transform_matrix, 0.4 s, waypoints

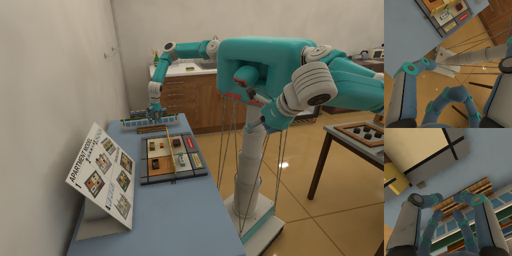R 355 -502 117, 7 -12 -99, -22 -97 10, 29, tips 0 -21 123, 21 0 123, 0 21 123, -21 0 123. L 462 302 396, -23 -61 -76, -25 -72 65, 72, tips 0 102 102, 33 0 123, 0 17 79, -33 0 123. Base. Camera 966 589 681, -57 -68 -46, -76 66 -2
right matrix: 0.974 -0.215 0.072 0.355 -0.206 -0.971 -0.119 -0.502 0.095 0.102 -0.990 0.117; gripper: 0.029; thumb: 0.000 -0.021 0.123; index: 0.021 0.000 0.123; middle: 0.000 0.021 0.123; ring: -0.021 0.000 0.123
left matrix: 0.942 -0.247 -0.225 0.462 -0.334 -0.719 -0.609 0.302 -0.011 0.649 -0.761 0.396; gripper: 0.072; thumb: 0.000 0.102 0.102; index: 0.033 0.000 0.123; middle: 0.000 0.017 0.079; ring: -0.033 0.000 0.123
base: 0.000 0.000 0.000

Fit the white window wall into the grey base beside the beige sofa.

right matrix: 0.963 0.243 0.115 0.327 0.252 -0.965 -0.074 -0.613 0.093 0.100 -0.991 0.109
left matrix: 0.943 -0.247 -0.225 0.462 -0.334 -0.720 -0.609 0.302 -0.012 0.649 -0.761 0.396
